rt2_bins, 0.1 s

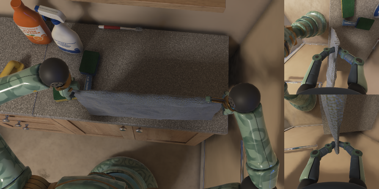R 342 -341 295, 14 0 -99, 99 1 14, 0, tips 0 4 94, 0 14 95. L 337 91 295, 0 0 -100, 100 1 0, 0, tips 0 15 95, 0 4 95. Camera 127 -135 1062, 28 3 -96, 10 -100 -1

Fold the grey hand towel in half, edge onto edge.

0 137 128 120 128 130 128 255 128 128 128 128 128 128 137 128 119 128 128 128 255 128 128 128 128 128 128
